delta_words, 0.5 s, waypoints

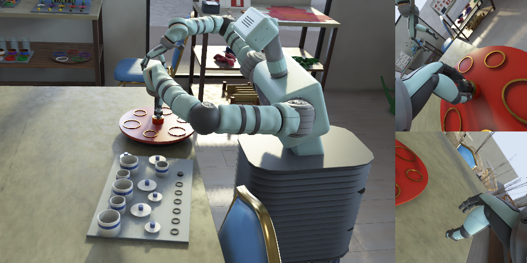R -140 615 1634, 0 100 0, -97 0 -24, 57, tips 13 4 105, 17 74 105, 3 74 105. L -98 676 1377, 0 100 -1, 8 -1 -100, 29, tips 12 -18 104, 17 -60 106, 3 -59 106. Base. Camera 765, 3 48 88, 100 -7 0

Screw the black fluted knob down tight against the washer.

R right 0 open 1t500499500i500500500m500500500 L right 0 ccw 48 open 10t501504500i500494499m500493500 B500500500
